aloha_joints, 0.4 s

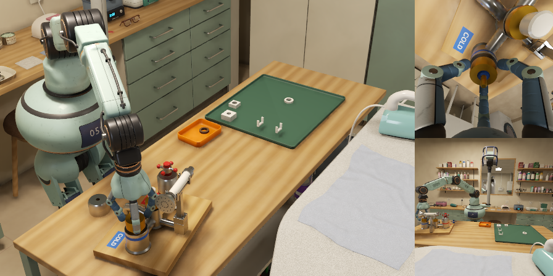R joints 30 57 56 3 64 -49, 575 -332 113, 0 1 -100, 95 31 0, 52, tips 0 -34 146, 29 18 147, -30 17 146. Torso joints 317. Base. Camera 1333 -1040 996, -51 67 -54, 81 59 -2
[0.523, 0.996, 0.970, 0.049, 1.111, -0.859, 0.37, 0.000, -0.034, 0.146, 0.029, 0.018, 0.147, -0.030, 0.017, 0.146, 0.317, 0.000, 0.000, 0.000]

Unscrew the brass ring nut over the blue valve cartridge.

[0.522, 0.995, 0.974, 0.048, 1.105, -0.545, 0.21, 0.000, -0.033, 0.146, 0.025, 0.015, 0.147, -0.026, 0.014, 0.146, 0.317, 0.000, 0.000, 0.000]
